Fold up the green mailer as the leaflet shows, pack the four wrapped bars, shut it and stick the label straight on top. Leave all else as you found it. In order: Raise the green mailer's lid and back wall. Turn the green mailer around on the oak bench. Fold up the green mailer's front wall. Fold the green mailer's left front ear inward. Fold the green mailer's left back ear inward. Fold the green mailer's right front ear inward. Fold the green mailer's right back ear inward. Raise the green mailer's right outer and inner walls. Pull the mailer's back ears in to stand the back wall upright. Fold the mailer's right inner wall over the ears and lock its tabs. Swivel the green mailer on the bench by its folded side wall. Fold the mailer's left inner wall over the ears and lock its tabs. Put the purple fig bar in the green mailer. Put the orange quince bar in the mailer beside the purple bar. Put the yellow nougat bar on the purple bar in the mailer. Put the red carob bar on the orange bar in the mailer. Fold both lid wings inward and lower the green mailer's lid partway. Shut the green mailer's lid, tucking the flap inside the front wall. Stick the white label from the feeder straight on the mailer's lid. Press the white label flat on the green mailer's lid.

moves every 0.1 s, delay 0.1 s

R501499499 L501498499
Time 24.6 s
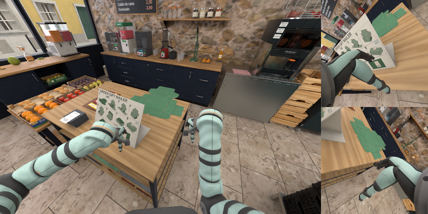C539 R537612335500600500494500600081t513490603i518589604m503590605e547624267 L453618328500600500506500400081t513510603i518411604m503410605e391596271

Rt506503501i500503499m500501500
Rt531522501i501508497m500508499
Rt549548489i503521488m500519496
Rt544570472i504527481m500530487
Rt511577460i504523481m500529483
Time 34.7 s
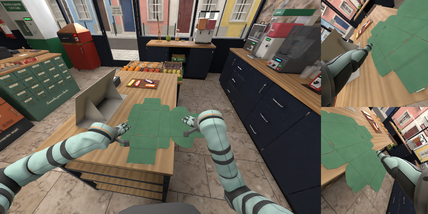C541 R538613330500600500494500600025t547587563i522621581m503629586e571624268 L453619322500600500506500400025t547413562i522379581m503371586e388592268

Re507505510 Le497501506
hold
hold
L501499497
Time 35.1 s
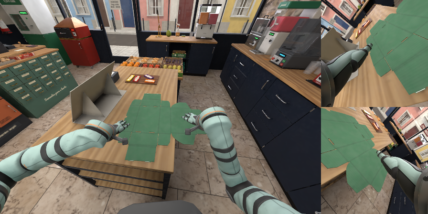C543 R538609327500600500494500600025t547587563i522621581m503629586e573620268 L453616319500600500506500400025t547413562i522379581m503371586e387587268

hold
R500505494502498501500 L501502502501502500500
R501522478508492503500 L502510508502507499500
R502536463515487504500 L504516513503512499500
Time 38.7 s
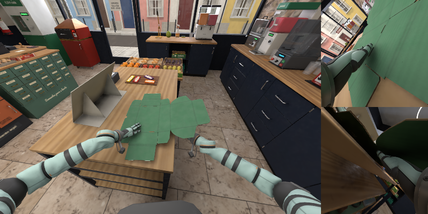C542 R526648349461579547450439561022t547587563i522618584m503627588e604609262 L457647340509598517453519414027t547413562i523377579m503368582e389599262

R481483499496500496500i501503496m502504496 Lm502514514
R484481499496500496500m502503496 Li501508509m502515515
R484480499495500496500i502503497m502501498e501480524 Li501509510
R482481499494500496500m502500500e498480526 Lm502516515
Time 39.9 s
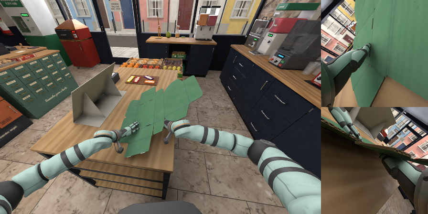C542 R502634345487598517449479583023t538590563i522622579m503628587e590594292 L456645341513597521455524414024t544410559i517376576m499371585e388599261

R486501501498500496500t511497498i503502497m500501499 Lt504505506i509515515
R511498498507496503500i502501499m500499500 Li510516516
R530499493516492507500t510498498i501500500 Lt503505507i510517516m508518515
R541505483519492510500t509498498 Lt502504506i508517516m508518515
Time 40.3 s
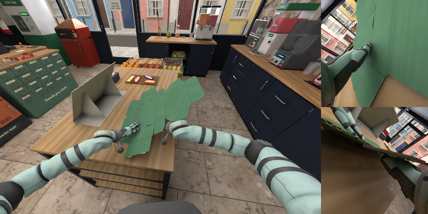C542 R501635344487598516449480583026t544588563i525624577m503629586e589595292 L457644341514597521455525414025t546411560i520376577m502371585e389599260

R541512470517493511500t507499497i499500500m500501499 Lt501504506i506518517
R532513459514494509500t504500497 Li504518516
R521511451510496507500t502500498i500503496e526518439 Lt502502502i502519516
R512508445507498505500t496501501e518516440 Lt501499498i502519516
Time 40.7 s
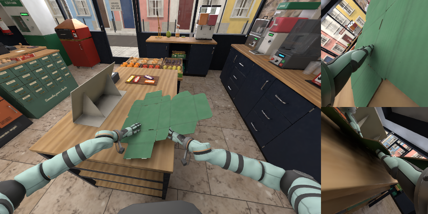C542 R517640330470587538446452569025t552586561i523619583m503628586e607602269 L457646340512597519454523414028t547415566i527379580m509371585e389599260

R505505441504499503500t495501502i501502496m501501499 Lt500497496i501518515m499517515
R501502443503499502500t495501502i501502496 Li500518515m498517515
R494495453502501501500i499499501 Lt499498498i498516513m497516514
R479483475498505499500 Li497513511m496515513
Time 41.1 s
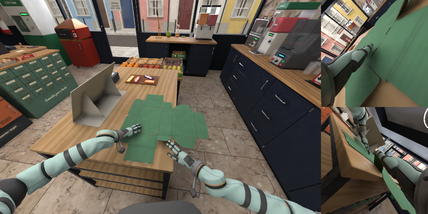C542 R520641305465584543447445565026t548587562i524622579m504628586e614608243 L457646340510598518453521414022t548413563i529384586m509373588e389599262

R466472497494509497500 Lt501500500i497513510m496514512
R458464509492510495500e447533534 Li497513510m498514512
R454460513491509495500 Li497510508m497514512
R453458514491509495500 Li497511509m497513511
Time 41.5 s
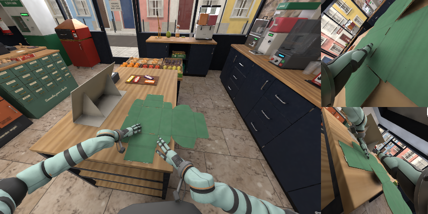C542 R505628304474588539454453576025t547587563i522621581m504629585e599619246 L458646340510598517452520415022t548413563i527384586m507373588e389599262

R454458514492510494500 Lt498499500i496510509m496513511
R454457515493511494500e396504519 Li496510508m496512511
R460463513493509495500e416490522 Li495510508m495512511
R478479507496505497500e457490515 Lt501500500i495510508m495512511
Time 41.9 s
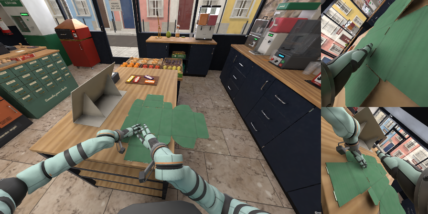C542 R485611310486594530463467587025t547587563i522621581m504629585e557627257 L458647340510598517452520415022t547413563i526383585m506372587e390599262

R494493502 Li495508507m494512511
Li494507507
Li494507506m494512511
Lt499500500i494506506m494512511
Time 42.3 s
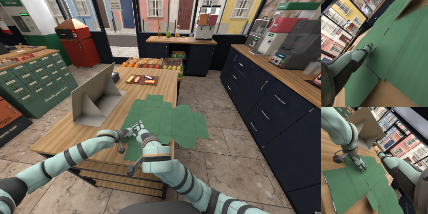C542 R482607311489595529465469588025t547587563i522621581m504629585e545624261 L458647340510598517451520415024t548413563i524382584m505372586e389598262

Li494507506m495512510
Li495506505
R499499502
Li495505505m496512511
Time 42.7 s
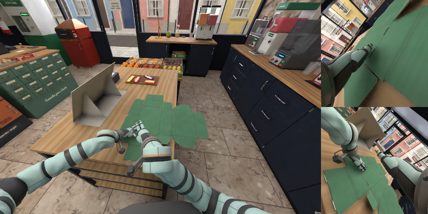C542 R482607311489595529465469588025t547587563i522621581m504629585e546624261 L458647340509598517451520415024t547413562i522381583m503371585e390598262

Li496506506m496513512
R500500500 Li496506505
R501500500 Li496505505m496513512
R516508495501500501500 L497503500
R537521488503499501500 L497497500
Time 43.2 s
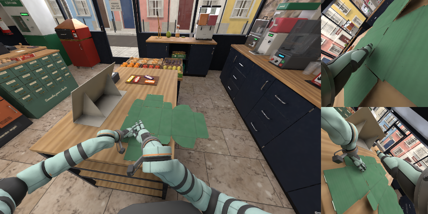C542 R482608311489595529465469588025t547587563i522621581m504629585e546624261 L458647340509598517451519415024t547413562i522381583m503371585e390598262

R549528483504498501500e578507482 L498492500i498504504
R553529481504498502500e586497479 L500489499m498511510
R544523483503499502500e573490478 L501490499497500501500i502498498m499509508
R530516487502499501500e549489479 L502494500498501501500i503495495m500508506
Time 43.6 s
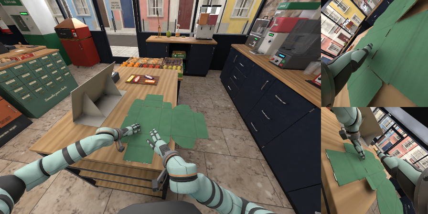C542 R501618304486593534464463586025t547587563i522621581m504629585e576626252 L457644339508599514451517414019t547413562i518385587m500378593e389596262

R520512489501498501500e505507436 L502495500499502501500i503495495m500504503
R518511491501498501500e464517395 L501496500499502500500m501501501
R522512491e441505388 L501496499499503500500i501499498m501498499
R531517490503500500500e435487398 L504496501500505500500m503495496
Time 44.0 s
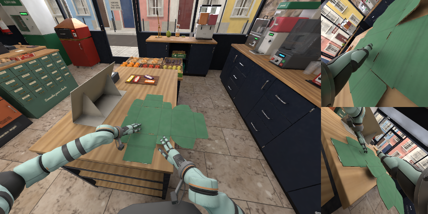C542 R512625299482592535462461584025t547587563i522621581m504629585e581628225 L458642339508599513449515415019t547413563i522380582m500384597e388594264

R540521488504501500500e448475418 L507497503500507500500m503492493
R542526488505500501500e513477453 L508498504499508501500m503492493
R539533490507498503500e566479479 L510497505499510501500m502492492
R533541495510495506500e577478497 L511498505499510500500
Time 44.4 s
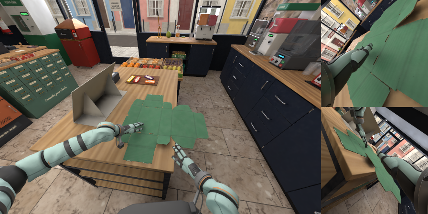C542 R528634296481590540462456581025t547587563i522621581m504629585e569621193 L461641341508599511441514421023t547413562i522380581m503376591e390592269

R520550503515491509500 L509500504500509500500
R509555511518489511500 L505502502500507500500
R506554518518489511500 L502504501
R506543527515491509500 L501506500
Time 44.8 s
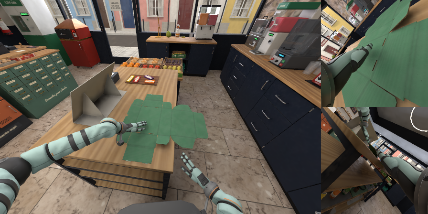C542 R535656297465577554459436565025t547587563i522621581m504629585e598614201 L464641343509599510430513429025t547413562i522380581m504371586e391589273

R506523541508495505500 L500507499
R505506552 L499507499
R504499558 L500508498
R503496558 L500508498
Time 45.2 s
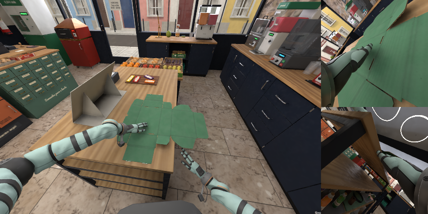C542 R538668314454565560460424551025t547587563i522621581m504629585e603617227 L464645343509599509430513430025t547413562i522380581m504371585e392590272

R503493554 L500509499i501499500
R503490548 L500509499i501499500
R502488539 Li501501502
R501484527 Lm500504506
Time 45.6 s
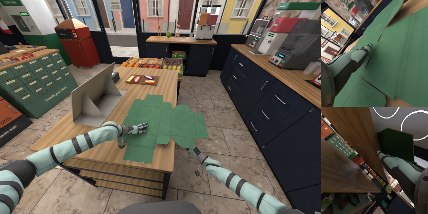C542 R539665339454565560460424551025t547587563i522621581m504629585e601617248 L464648343511599511430516430029t547413562i522376577m504366579e393592272

R502479511498501498500 Lm500505507
R501476500496501497500 Li500504505
R498475497495501497500 L500503499m500508510
R494475498495500496500 Lm500509511
